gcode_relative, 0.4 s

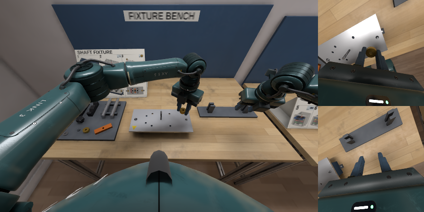R 434 -363 148, 36 -13 -92, -24 -97 4, 40. L 444 -107 125, 0 0 -100, -63 -78 0, 28. Base. Head 0 46. Camera 110 0 495, 70 0 -72, 0 -100 0

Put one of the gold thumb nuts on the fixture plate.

T1 G91 G1 X-2.5 Y-31.5 Z0.2 A1.3 B-1.4 C-8.2 S40.4
T2 G91 G1 X0.6 Y-21.2 Z-29.8 A0.0 B0.3 C-2.2 S0.9
